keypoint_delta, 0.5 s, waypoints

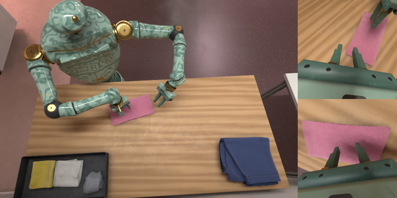R -156 1040 330, 22 97 -7, -80 14 -58, 45. L 47 967 349, -53 69 -48, -54 16 83, 30. Base. Camera 1108, 0 93 36, 100 0 0

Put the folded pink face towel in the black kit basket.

R539515544482506441453489472 L515513521467417449480417459
